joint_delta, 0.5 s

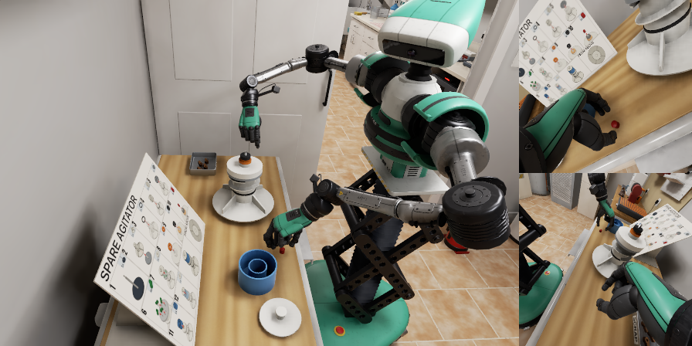R joints 93 59 -101 92 128 -64 -56, 450 -190 138, -21 4 -98, 17 99 0, 8, tips 15 30 124, 15 63 125, 6 43 74, -10 40 66, -22 39 60. L joints 93 75 -121 131 28 -54 80, 405 240 48, 1 1 -100, -100 0 -1, 38, tips 15 -20 124, 23 -73 125, 7 -74 125, -10 -40 66, -21 -39 59. Torso joints 321. Base. Camera 571 923 751, -10 -83 -56, -99 8 6

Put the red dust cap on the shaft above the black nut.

R500500500499500500500501t500500500i499500500m500500500r500500500l500500500 L481484498487480498521499t500500500i500500500r500500500l500500500
